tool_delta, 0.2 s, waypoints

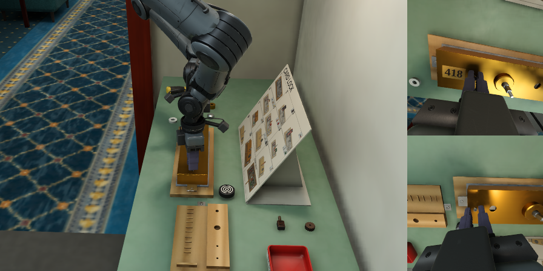R -17 764 1026, 0 100 0, -19 0 98, 16. L -9 773 1224, 1 100 0, -2 0 -100, 8. Base. Camera 849, 1 54 84, 100 -2 0

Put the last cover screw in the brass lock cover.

R501500500 L494500502500499500492 B500500500
